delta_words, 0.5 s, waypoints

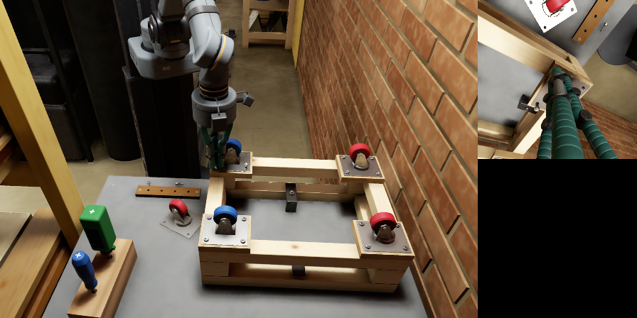R -51 600 693, -1 100 0, -95 -1 30, 11. Base. Camera 775, 1 65 76, 100 -1 0

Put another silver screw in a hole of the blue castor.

R left 28 up 20 near 5 ccw 1 open 11 B500500500
